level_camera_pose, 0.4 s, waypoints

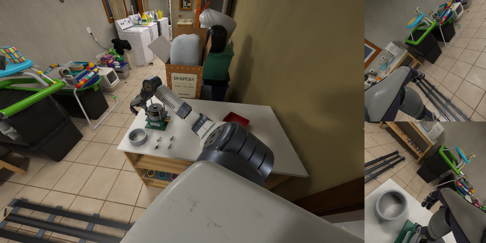R -245 484 543, 0 100 10, -99 -1 12, 45, tips 15 17 124, 24 76 125, 6 78 125, -10 40 66, -21 39 60. L -487 256 225, 0 100 0, 85 0 -52, 96, tips 15 12 123, 21 -106 124, 4 -106 125, -13 -107 122, -28 -104 102. Base. Head -58 46. Camera 661, 0 72 70, 100 0 0
R439621386500600510401499512045t500500500i500500500m500500500r500500500l500500500 L378564306500600500585500448096t500500500i500500500m500500500r500500500l500500500 B500500500 E500500

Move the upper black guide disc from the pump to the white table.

R445611396501600506401500516039t500503500i500498500m500497499
